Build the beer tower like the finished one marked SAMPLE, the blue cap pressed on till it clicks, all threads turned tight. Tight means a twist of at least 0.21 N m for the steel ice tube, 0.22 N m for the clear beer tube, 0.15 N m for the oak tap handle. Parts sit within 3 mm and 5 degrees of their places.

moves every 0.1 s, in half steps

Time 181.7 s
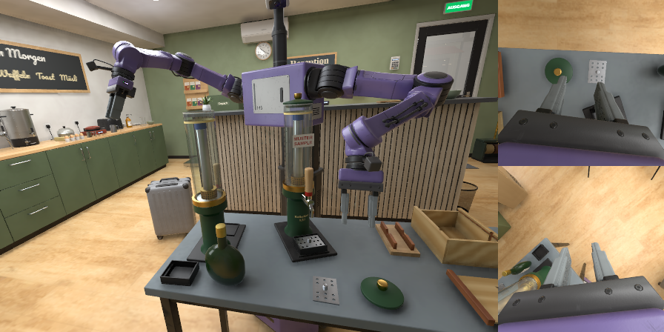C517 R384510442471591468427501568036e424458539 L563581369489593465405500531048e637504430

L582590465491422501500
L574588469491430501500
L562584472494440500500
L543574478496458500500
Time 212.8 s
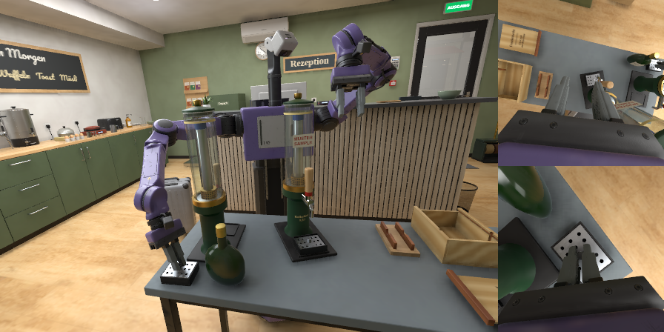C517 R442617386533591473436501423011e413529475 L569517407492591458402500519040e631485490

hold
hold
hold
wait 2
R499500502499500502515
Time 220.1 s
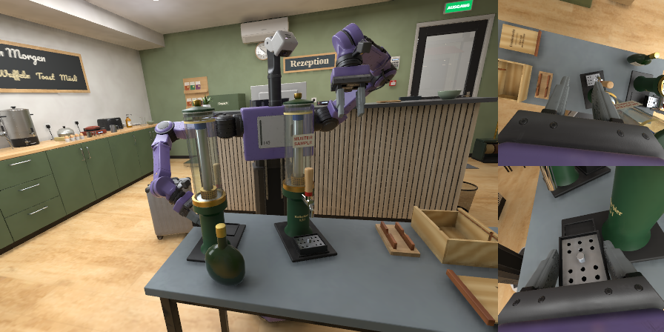C517 R454611444580558483480500402073e397535523 L569517407492591458402500519040e630485490

hold
R499508502
hold
R500500500
hold
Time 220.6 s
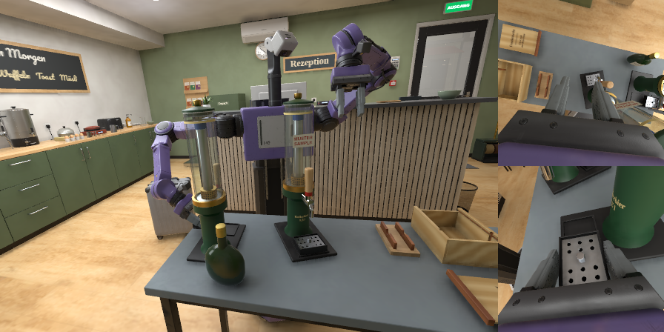C517 R454613444580558483479500402073e397535522 L569517407492591458402500519040e630485490

R503498499
R519498496
R537500493498498499500
R556502489
R567502487
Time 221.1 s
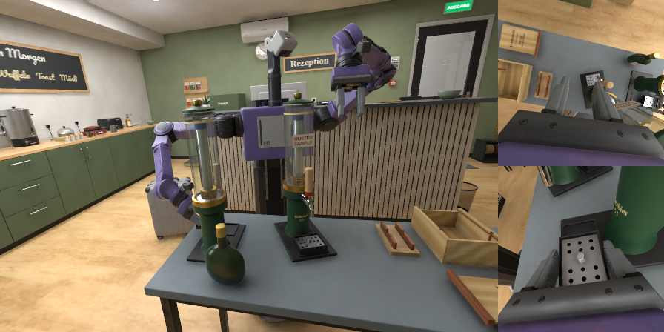C517 R458613443580558484480500402073e397535520 L569517407492591458402500519040e630485490

R570504486
R567504487
R553506490
R539506494
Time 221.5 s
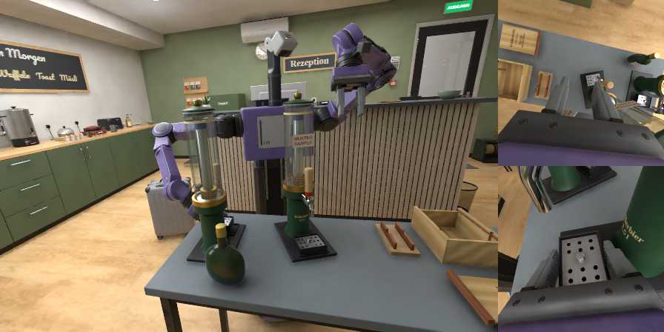C517 R469614441580558484480500402073e397536514 L569517407492591458402500518040e630485490

R521506495500500500500
R511506498
R503506499
R500508500
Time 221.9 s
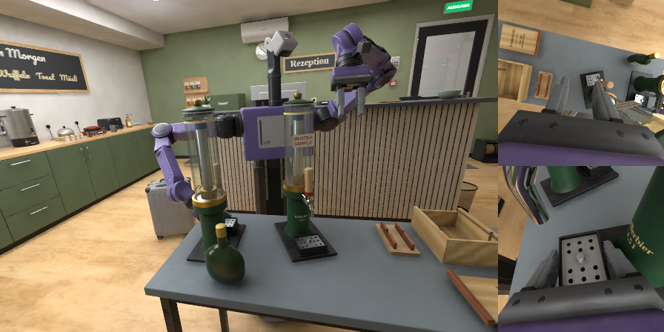C517 R472615440580558484481500402073e397536512 L569517407492591458402500519040e630485490

R500512500
R500516500
hold
R500508500
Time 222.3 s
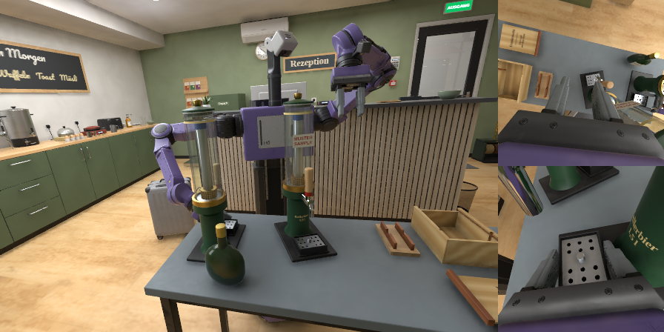C517 R472617440580557484480500402073e398536511 L569517407492591458402500519040e630485490

hold
hold
hold
R500502500500500500511
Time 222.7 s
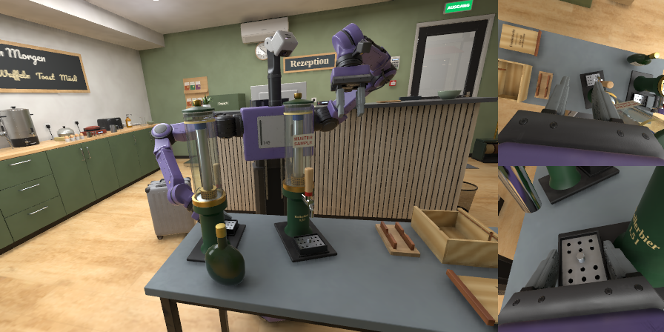C517 R472617440580557484480500402073e398536510 L569517407492591458402500519040e630485490

hold
hold
hold
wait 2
R483486504
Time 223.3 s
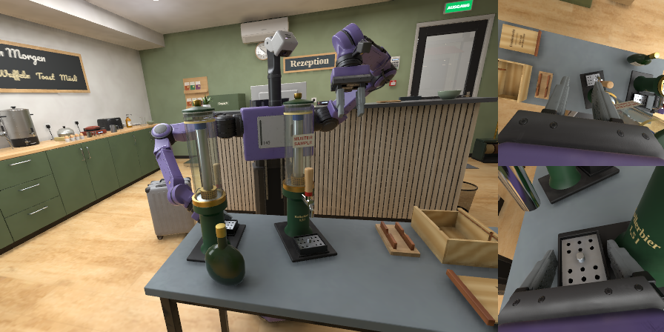C517 R472618440580557484480500402084e398536510 L569517407492591458402500519040e630485490

R465472508
R442456512
R428442515500498504500
R418426518504498519500e497484580
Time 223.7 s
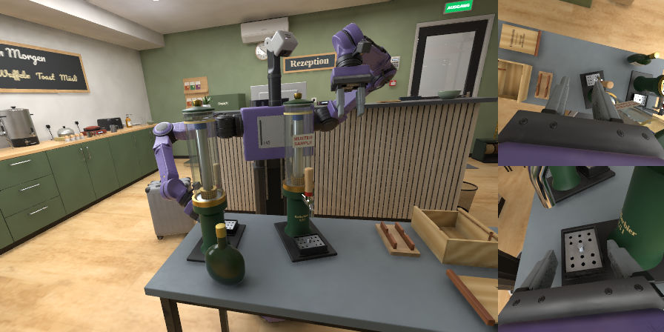C517 R463611442580558484481499402084e397536518 L569517407492591458402500519040e630485490

R411412519508498535510e500476584
R409406521511500549500
R409402521513500556500
R416408519511500556500
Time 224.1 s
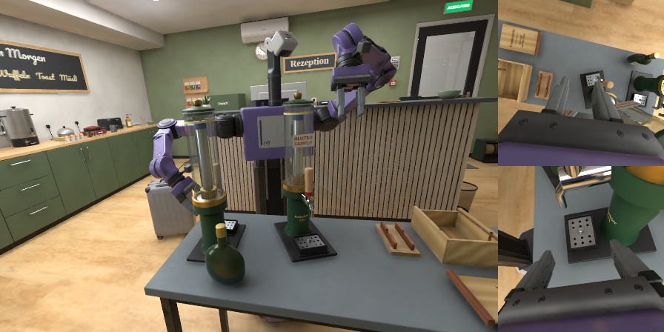C517 R449597445564576488481500402094e397532530 L569517407492591458402500518040e630485490

R425416516510500551500
R437430512510500542500
R449444510508500535500
R467462507
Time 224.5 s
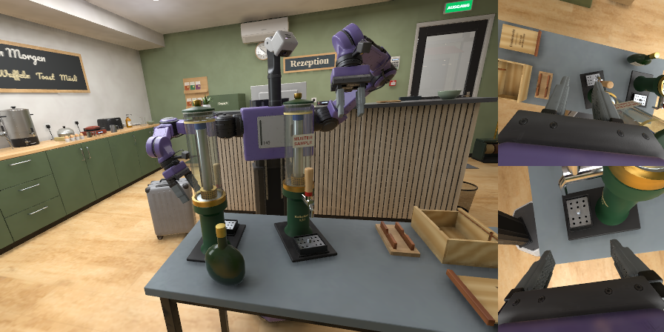C517 R439586447545589491481500402094e398530534 L569517407492591458402500519040e630485490

hold
R493492502
hold
hold
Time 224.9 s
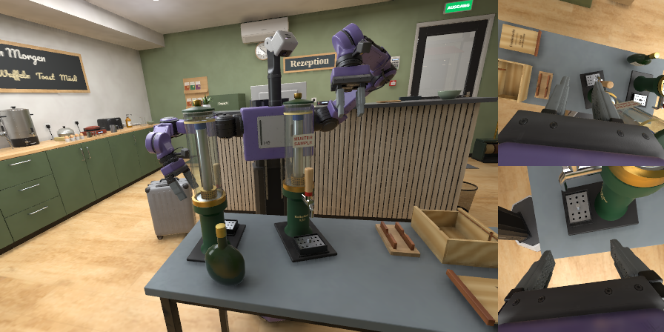C517 R438584448542590492481500402094e398529534 L569517407492591458402500519040e630485490

hold
hold
hold
hold
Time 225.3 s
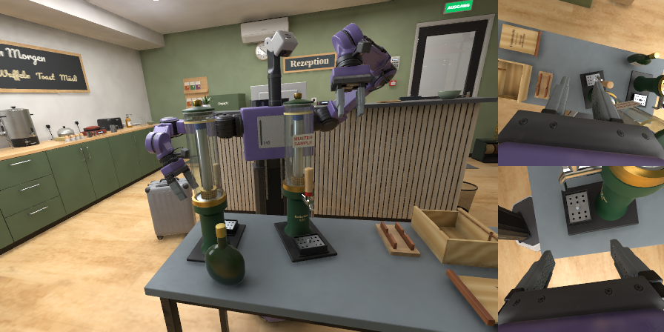C517 R438584448542590492481500402094e398529534 L569517407492591458402500519040e630485490

hold
hold
hold
hold
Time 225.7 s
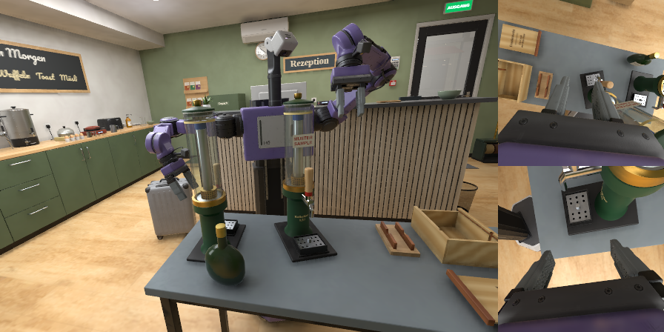C517 R438584448542590492481500402094e398529534 L569517407492591458402500519040e630485490

done
